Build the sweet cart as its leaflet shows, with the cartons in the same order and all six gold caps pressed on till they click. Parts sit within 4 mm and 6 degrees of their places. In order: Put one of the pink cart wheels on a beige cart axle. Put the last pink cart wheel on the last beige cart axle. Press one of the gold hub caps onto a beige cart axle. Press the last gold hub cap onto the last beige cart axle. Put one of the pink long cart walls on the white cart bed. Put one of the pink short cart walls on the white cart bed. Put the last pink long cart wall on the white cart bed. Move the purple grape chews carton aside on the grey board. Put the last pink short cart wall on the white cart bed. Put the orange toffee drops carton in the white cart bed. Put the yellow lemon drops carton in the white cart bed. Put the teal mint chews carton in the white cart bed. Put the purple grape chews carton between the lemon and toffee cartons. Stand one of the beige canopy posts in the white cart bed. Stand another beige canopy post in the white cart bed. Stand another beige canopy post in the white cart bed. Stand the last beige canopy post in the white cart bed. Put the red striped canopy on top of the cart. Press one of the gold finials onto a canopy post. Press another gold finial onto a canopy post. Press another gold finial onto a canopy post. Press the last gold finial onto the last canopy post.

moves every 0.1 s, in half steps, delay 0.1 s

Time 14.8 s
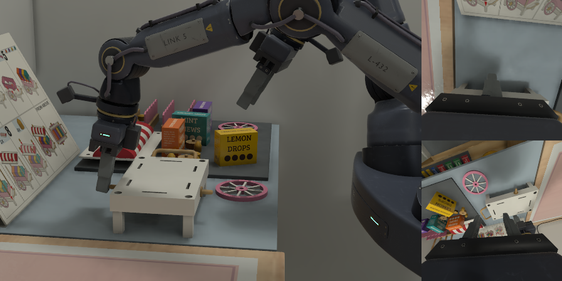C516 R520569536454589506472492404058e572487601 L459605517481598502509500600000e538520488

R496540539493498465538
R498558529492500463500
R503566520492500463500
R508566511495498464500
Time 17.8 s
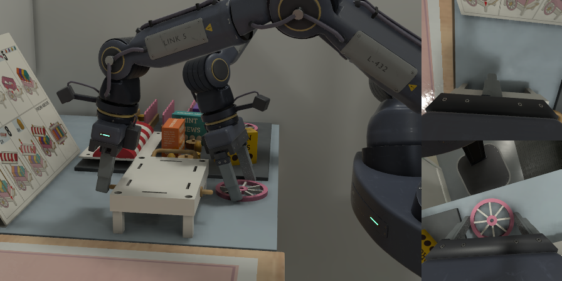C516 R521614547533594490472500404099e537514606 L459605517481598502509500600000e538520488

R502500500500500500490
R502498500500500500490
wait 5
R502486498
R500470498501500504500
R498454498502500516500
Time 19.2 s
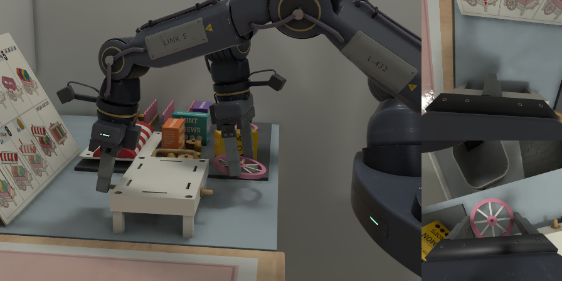C516 R520601545512599495474498404098e547503605 L459605517481598502509500600000e538520488

R498442474508496537500
R499446466508496537500
R502452457508496539500
R503460451508496537500
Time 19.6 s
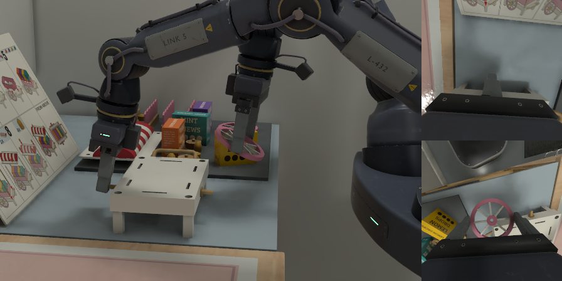C516 R519590540487599500477497403098e559494601 L459605517481598502509500600000e538520488

R504468447506496538500
R504476443506496540500
R505482439508496539500
R503494437508496539500
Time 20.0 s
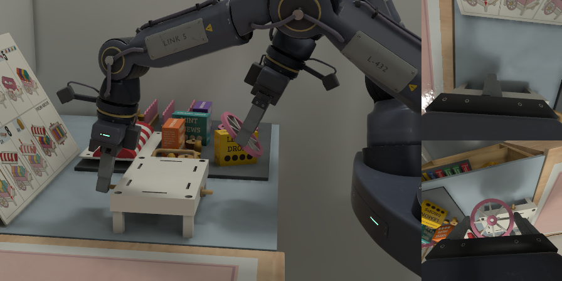C516 R520583529459591504481496402098e563490591 L459605517481598502509500600000e538520488

R497508440508496539500e483512416
R492524449508496539500
R488536459506496538500
R486546472506496538500
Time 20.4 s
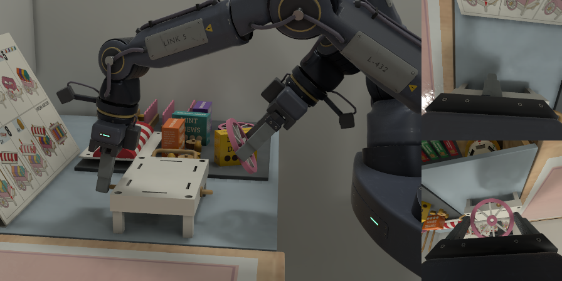C516 R518586515432573508485497401098e560492573 L459605517481598502509500600000e538520488

R483550480508496539500
R480552489508496539500
R481552493506496540500
R482546499505496534500
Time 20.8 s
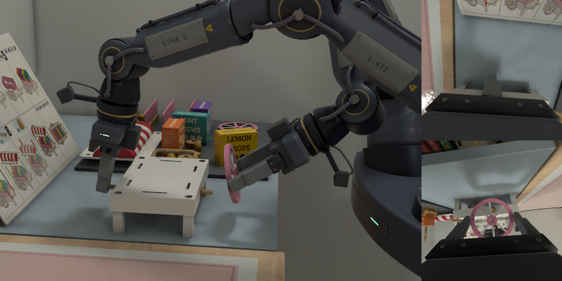C516 R514597511414550509489499401098e558501551 L459605517481598502509500600000e538520488

R486536500506496527500
R488520502505498518500
R488506502
hold
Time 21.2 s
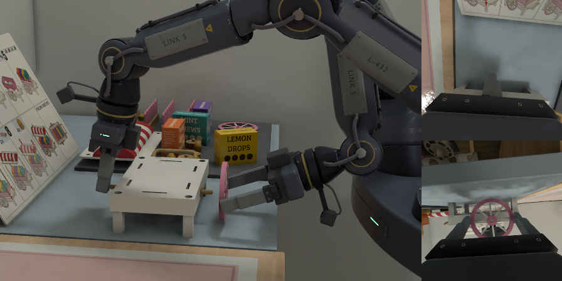C516 R511603511406534509491500400098e558512536 L459605517481598502509500600000e538520488

hold
hold
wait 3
R498500502
R496500503
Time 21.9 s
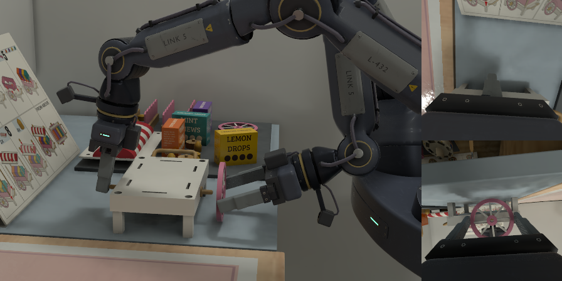C516 R510603511406534509491500400098e557512536 L459605517481598502509500600000e538520488

R494500503
R494500503
R492500503
R492500503
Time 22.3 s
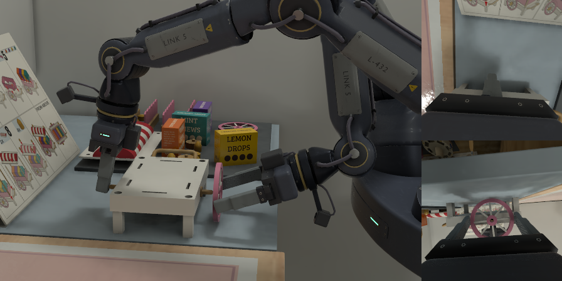C516 R508604511406534509491500400098e556512537 L459605517481598502509500600000e538520488

R492500501
R492498501
R492498501
R490498503
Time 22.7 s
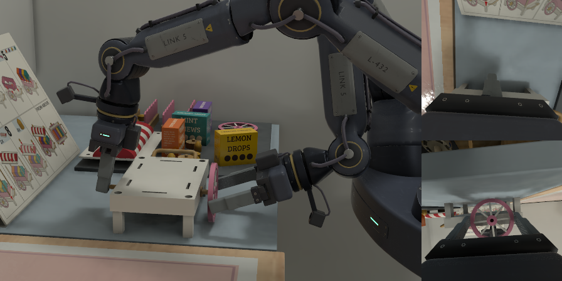C516 R506604511406534509491500400098e556512537 L459605517481598502509500600000e538520488

R490498503
R492498501
R492498501
R492498501
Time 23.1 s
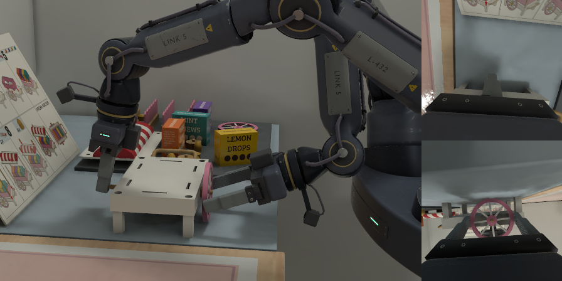C516 R504604512406534509491500400098e555512538 L459605517481598502509500600000e538520488

R494498503
hold
R500498502
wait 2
R500498500500500500511
hold
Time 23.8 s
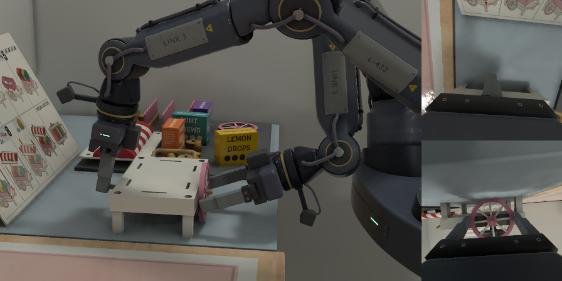C516 R503604512407534509491500400098e554512538 L459605517481598502509500600000e538520488

hold
R502498502
hold
hold
hold
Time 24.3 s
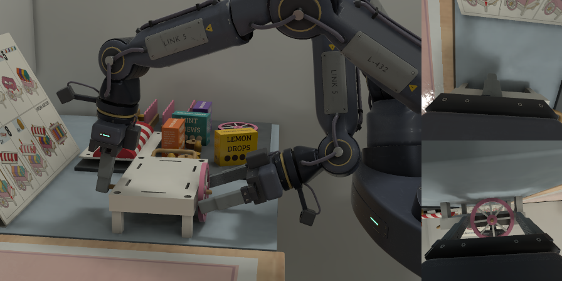C516 R503604512407534509491500400109e554512539 L459605517481598502509500600000e538520488

hold
R520486499 L502482502
R536468501498502500500 L502462502
R537448507490512500500e516464528 L500446502
R529436516481522497500 L500440502500498500540
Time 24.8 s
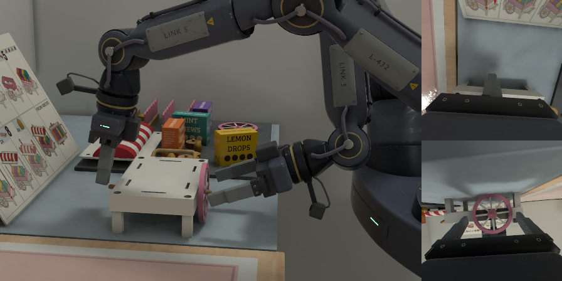C516 R507599512407535510489499401109e557510539 L459600517481598502509500600000e539519488

R521434531475528496500 L503440504502486498540
R521436545473530494500 L505438503502472498540
R521446560475530494500 L507440505502464498540
R519456570475530496500 L512440510503462495540
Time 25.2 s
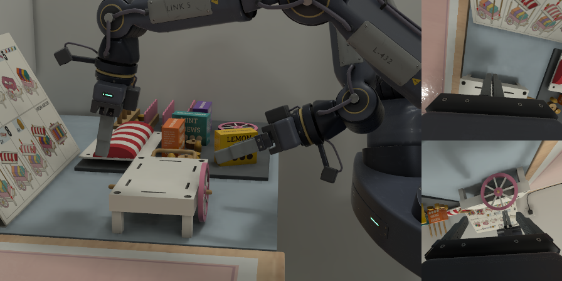C516 R512587518411540520472484405109e560500551 L459589517482598501499499600003e541515489

R516468577475530496500 L517444518503464495540
R512474579475530496500 L520446523503464495540
R512480581475530496500 L527452528503464495540
R512486583475530494500 L531456534503462495540
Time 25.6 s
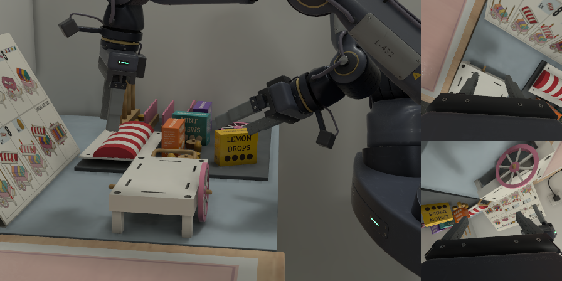C516 R515579536419549532449467421109e564491566 L462575521486599499468496595068e544513493

R511492583475530494500 L536466539501462496527
R509494586475530496500 L539472543503462495500
R509496586475530496500 L541480544504464497500
R508500582475530494500 L541486544504464497500
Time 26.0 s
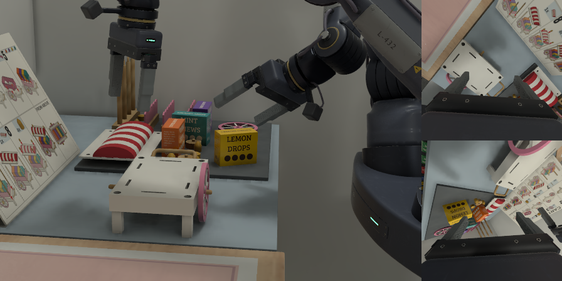C516 R517578552428558537434457439109e570487582 L469569529489599497445496584102e547510499

R506502582475530494500 L541492546503464495500
R506502582475530496500 L541498546503462495500
R506504580475530496500 L541508544503464495500
R508506580475528494500 L541518542503464495500
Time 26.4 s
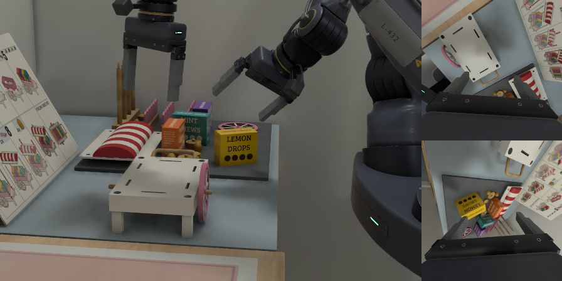C516 R518578570439568540421450465109e578485598 L477567539492600497424496565102e551507504

R506506578475528496500 L536530539503464495500
R506508580475530496500 L531540534503462495500
R506510578475530494500 L524548525503462495500
R505508576475528496500 L519552517504464497500
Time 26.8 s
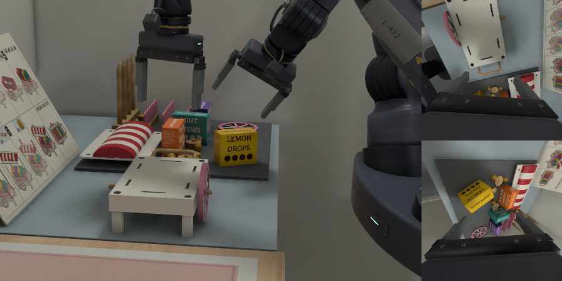C516 R519581590452579538414450496109e590485609 L485575548497600498408498538102e554506508

R506508578475530496500 L514554510504466497500
R505508576475530496500 L509548505504470497500
R503510574475528496500 L504536501502478498500
R505510576475528494500 L502524500502484498500
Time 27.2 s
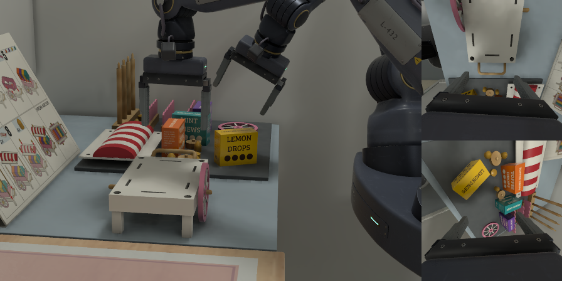C516 R520583607463588530414455525109e599486614 L488586551499600500401500514102e553508511

R505512574477528493500
R505512574477530495500 L502502498
R505514576475530496500
R505516574475530496500
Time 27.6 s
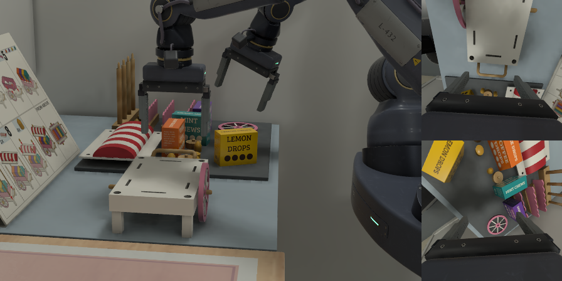C516 R520586624473594520421466551109e601486614 L488588551500600500400500510102e552509512

R503518572475528496500
R502520570475528496500
R502524570475530494500
R504530566477530493500
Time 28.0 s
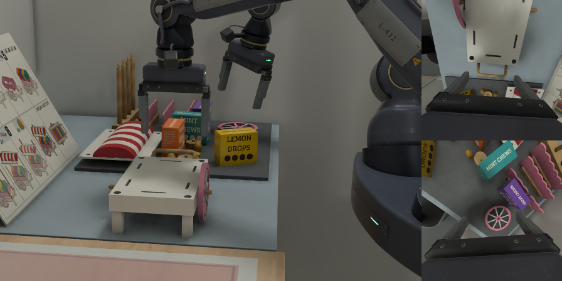C516 R521591640479598507434481572109e593486614 L488588551500600500400500510102e552509512

R503538560477528495500
R503542546477526497500
R502536526484520498500
R501526510491512497500
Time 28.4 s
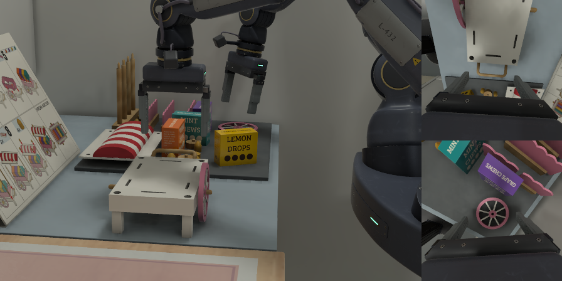C516 R521599652483598493450497586109e580491618 L488588551500600500400500510102e552509511

R502512502496506499500
hold
hold
hold
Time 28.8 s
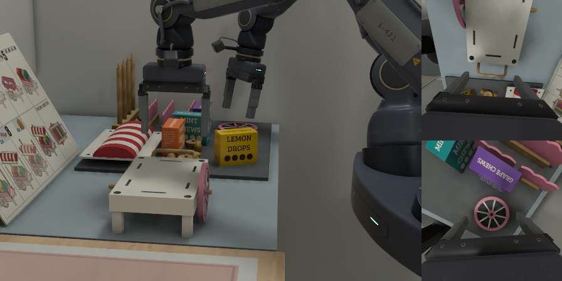C516 R521602653484598491453500588109e576493620 L488588551500600500400500510102e552509511

hold
R502498498
R501498496
hold
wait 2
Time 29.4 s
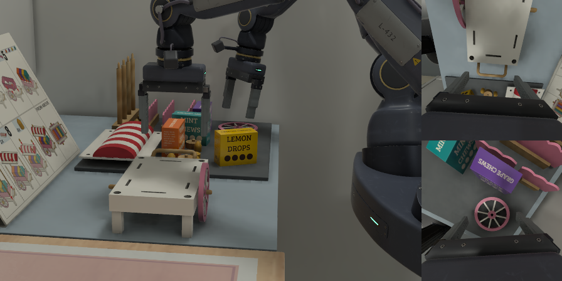C516 R521602653484598491453500588109e576493620 L488588551500600500400500510102e552509511

hold
hold
R502496498
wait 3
R502522498 L502510498
R502542498 L502524498500498500500
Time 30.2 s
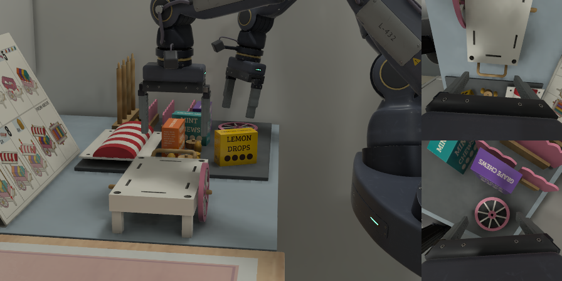C516 R521602653484598491453500588109e576492620 L488588551500600500400500510102e552509511

R502548498 L500542498
R502540500500500500460 L502552498
R502522500500500502460 L502548498
R502506498500500502460 L502538500
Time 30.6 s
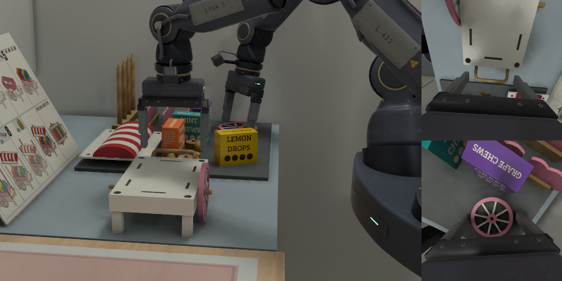C516 R521611653484598491453501588109e571496623 L487597551501600500400501509102e550511513

R504498497500500500460 L504520499
R502496498500500500490
R502498500500500500490
R502498500500500500490 L500498498500500502460
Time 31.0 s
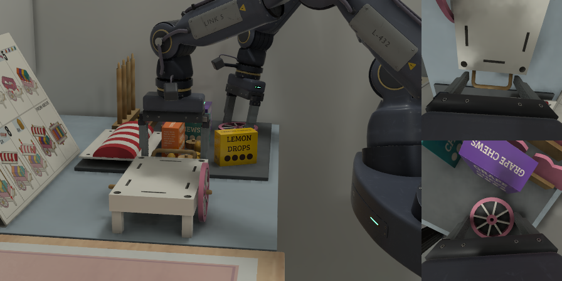C516 R521612653483598491453500588098e571496624 L488602551501600500400501509102e549513513

L500498498500500502460
L502498500500500500460
hold
L504498497500500500460
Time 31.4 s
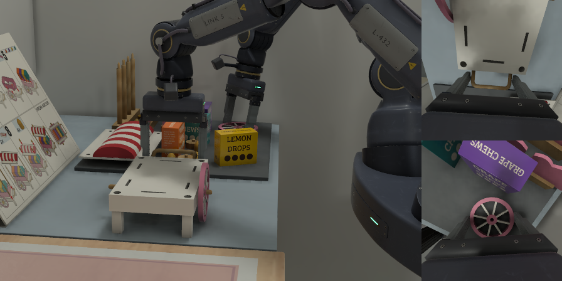C516 R521613653483598491453501588098e571497624 L487602551500600500400500509088e549513513

L504498497500500500490
L502498498500500500490
L502498498500500500490
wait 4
R502484498 L510498499500508500500
R501468496502498502500 L520498497500518500500
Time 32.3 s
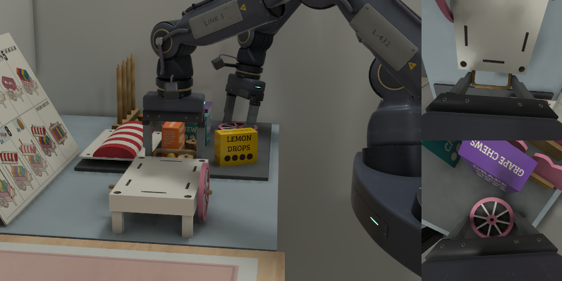C516 R521612653484598490453501588098e571497624 L488602551500600500400500509087e549513513

R503456491510490502500 L530498496500526500500
R504450483517484504500 L533498493500530500500
R501452469521480505500 L537498490500534500500
R502456459523478505500 L538498486500538500500
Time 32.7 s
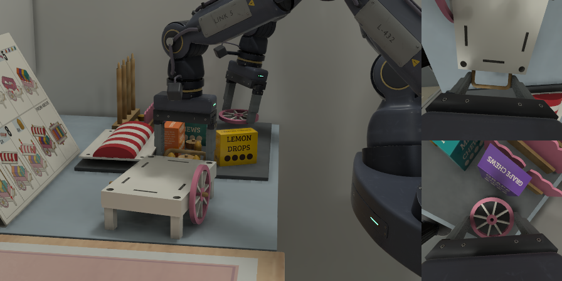C516 R521603650482598498446492584098e577492619 L494602550500600500404500529087e552509511

R503460453523478505500 L540498484500540500500
R502464449523478505500 L540498482500540500500
R502468447523478503500 L537498478500540500500e509480466
R502472445523478503500 L535498475500538500500
